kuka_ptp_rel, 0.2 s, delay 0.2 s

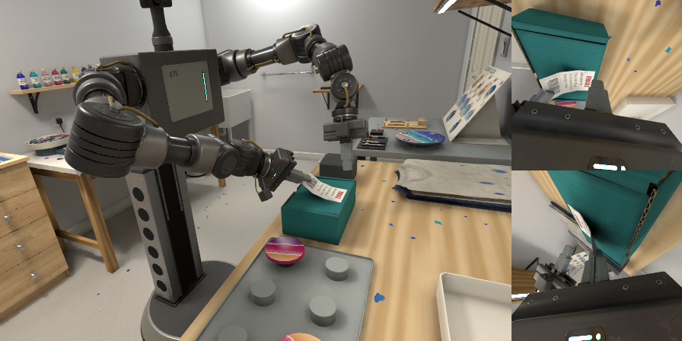R joints 83 40 -114 120 0 -33 -158, 552 -65 119, 58 66 -47, -62 -2 -79, 0. L joints 103 6 -114 72 -49 17 -107, 647 1 143, 16 -34 -93, 99 2 16, 0. Torso joints 724. Base. Camera 816 -762 449, -48 80 -37, 87 49 -8

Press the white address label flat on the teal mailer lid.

R: PTP_REL {A1 0.33, A2 -0.34, A3 -1.13, A4 -0.25, A5 1.04, A6 0.05, A7 -0.15}
R: GRIP(1.5)
L: PTP_REL {A1 -1.56, A2 -2.16, A3 -0.31, A4 -1.88, A5 0.61, A6 -0.78, A7 0.27}
L: GRIP(2.7)
